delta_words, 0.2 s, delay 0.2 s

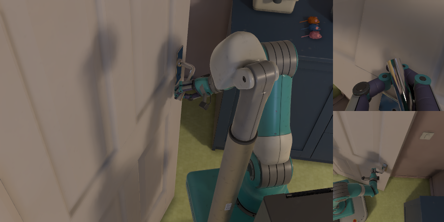R 64 1031 911, -82 56 11, -56 -83 -1, 0, tips 0 10 113, 10 3 119, -10 6 119. Camera 1984, 2 77 63, 100 -3 0

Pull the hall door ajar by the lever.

R right 39 up 10 near 30 tipnear 4 cw 4 tipleft 2t500486508i500507504m500507504
